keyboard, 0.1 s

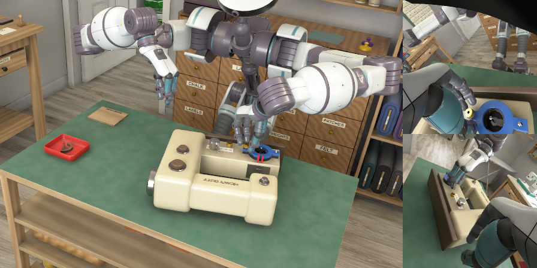R -67 670 1330, -1 100 0, 62 0 -79, 5, tips 22 40 153, 24 77 155, 9 54 93. L 206 737 1192, 1 100 1, 47 0 -88, 27, tips 17 -34 153, 34 -82 154, 9 -82 154. Base. Camera 874, 4 52 86, 100 -8 0

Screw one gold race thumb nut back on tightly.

L> q11 x1
